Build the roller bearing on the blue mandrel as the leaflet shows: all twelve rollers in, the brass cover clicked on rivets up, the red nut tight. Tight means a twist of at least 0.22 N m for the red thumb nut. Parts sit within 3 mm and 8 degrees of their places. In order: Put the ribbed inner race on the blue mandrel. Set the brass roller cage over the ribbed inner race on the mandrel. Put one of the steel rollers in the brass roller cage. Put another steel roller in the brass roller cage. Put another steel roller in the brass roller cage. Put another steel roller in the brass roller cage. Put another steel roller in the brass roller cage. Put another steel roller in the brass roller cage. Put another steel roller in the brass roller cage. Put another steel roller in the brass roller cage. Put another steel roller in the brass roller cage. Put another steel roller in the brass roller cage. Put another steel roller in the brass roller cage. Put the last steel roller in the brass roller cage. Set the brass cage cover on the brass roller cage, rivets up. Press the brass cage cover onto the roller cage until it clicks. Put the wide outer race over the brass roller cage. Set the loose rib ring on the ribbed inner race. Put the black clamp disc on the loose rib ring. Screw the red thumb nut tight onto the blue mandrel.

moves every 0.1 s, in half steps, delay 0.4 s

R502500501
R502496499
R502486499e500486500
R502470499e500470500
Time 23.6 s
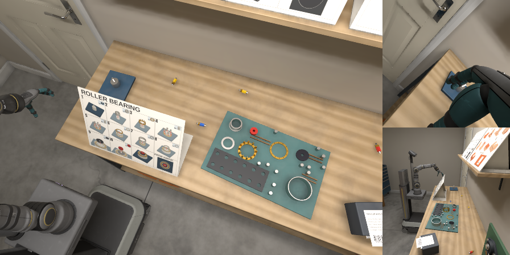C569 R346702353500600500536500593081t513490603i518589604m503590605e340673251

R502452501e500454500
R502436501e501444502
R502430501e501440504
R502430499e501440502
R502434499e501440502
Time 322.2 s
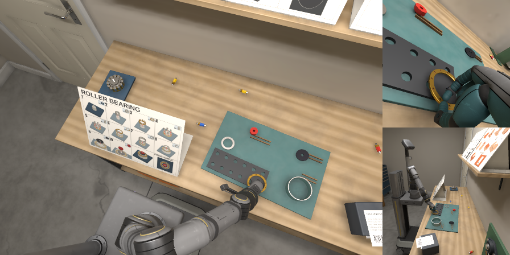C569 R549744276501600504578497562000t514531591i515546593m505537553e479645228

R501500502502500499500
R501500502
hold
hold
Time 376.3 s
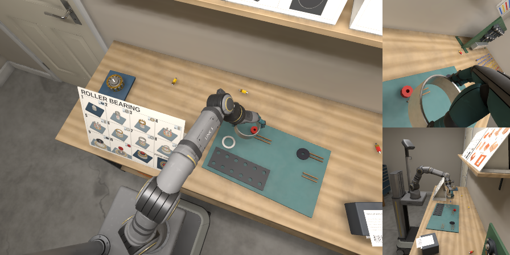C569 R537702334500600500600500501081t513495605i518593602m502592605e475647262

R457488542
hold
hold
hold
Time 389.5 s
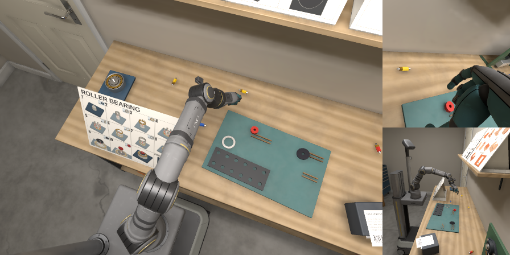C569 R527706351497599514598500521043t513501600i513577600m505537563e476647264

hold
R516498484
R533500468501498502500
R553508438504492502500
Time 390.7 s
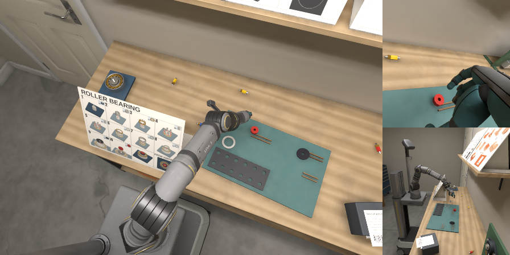C569 R535716332493598520594500533043t513501600i513577600m505537563e473642251

hold
hold
hold
hold
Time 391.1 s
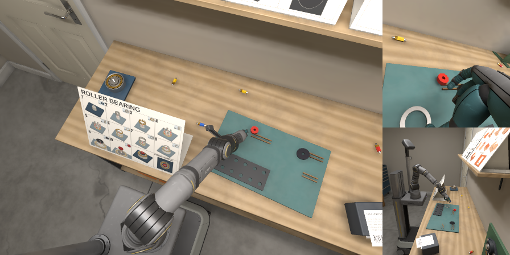C569 R532728323490597524592500539043t513501600i513577600m505537563e472641248

hold
R499516506
R496532508
R495546512
R493552514
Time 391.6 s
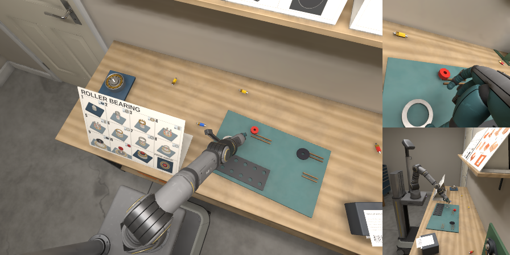C569 R532730322490597524592500539043t513501600i513577600m505537563e472641248

R493554514
R493554514
R493554514
R493548514
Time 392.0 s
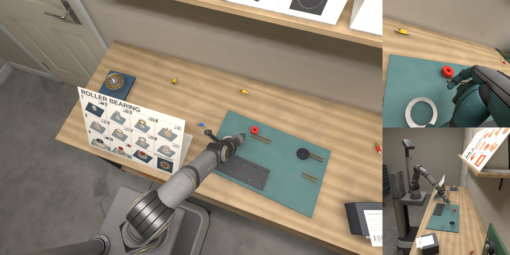C569 R531735323490597524592500539043t513501600i513577600m505537563e473642252

R495534509
hold
hold
hold
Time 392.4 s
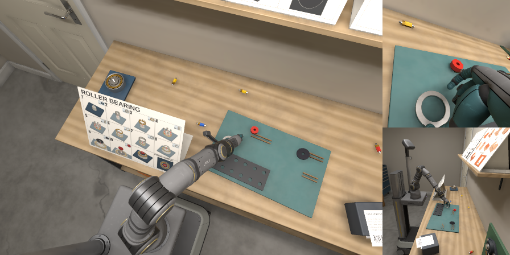C569 R530743325489597524592501539043t513501600i513577600m505537563e472645261

hold
hold
R503506503t500502498i499497497
Rt500505494i500495494
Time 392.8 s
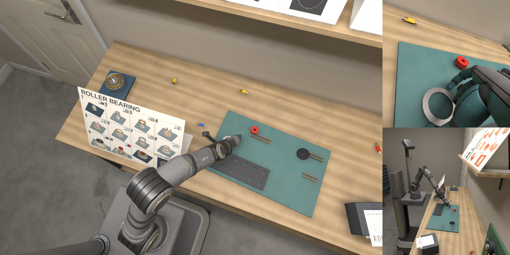C569 R529745326489597524592500539043t513502599i513577600m505537563e470645264

R503508503t500505494i500495494
R505506503t500505495i500496495
Rt500504496i500495497
Rt500499501i500495498
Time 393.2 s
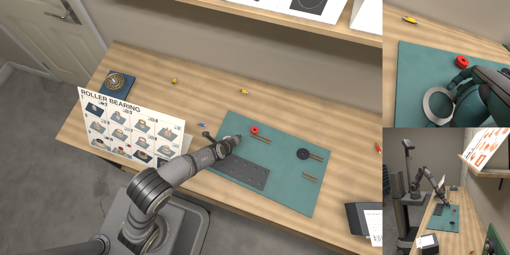C569 R529746326489597524592501540040t513503597i513574597m505537563e470646264

Rt500502499i500499500m500500499
Rt499505499i500497500m500500498
Rt500506499m500500497
Ri501496499m500500497
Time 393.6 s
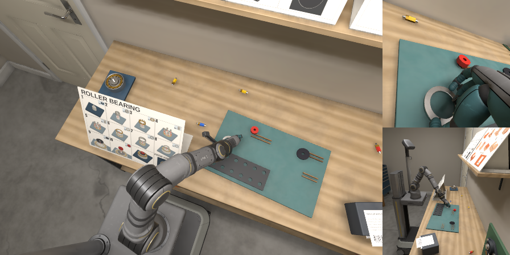C569 R530746326490597524592500540033t513508592i513569592m505537563e470646266

Rt500506499i501495499m500500497
Rm500500497
hold
Rm500500497
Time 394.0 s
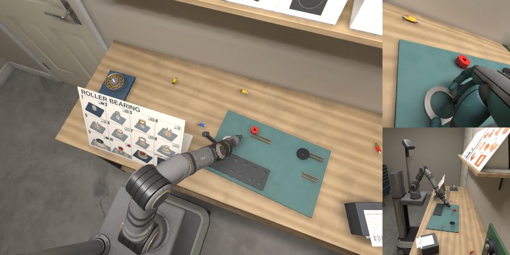C569 R530746326490597524592500539033t513508592i513570592m505537559e470646266

hold
R501498502
R500492500m500500498
R500486500
R500478500
R500464500m500501498e525486445
R503442500
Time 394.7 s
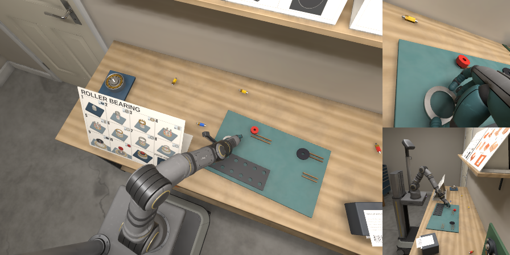C569 R530746326490597524592500539033t513508592i513570592m505537555e470646266

R504408502502510499500
R504380502502520499500
R503358510500532500500
R505346522498540501500
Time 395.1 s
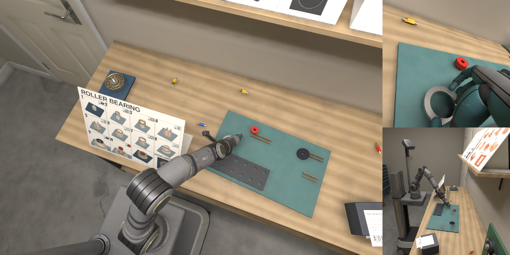C569 R529743326489597523592501539033t513508592i513570592m505537553e472644260

R513344544498548501500
R517350567498552501500
R500378597500554500500
R473410618500554500500
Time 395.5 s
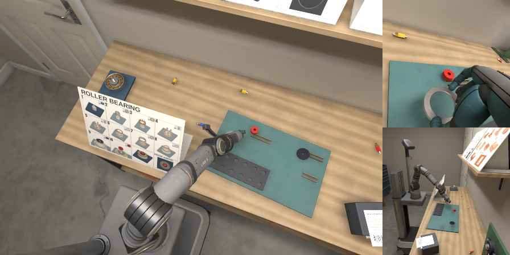C569 R531726327493597525596499529033t513509592i513570592m505538552e468640251

R446448623500546500500
R430478616502538499500
R432496593502524499500
R441504570e506534557
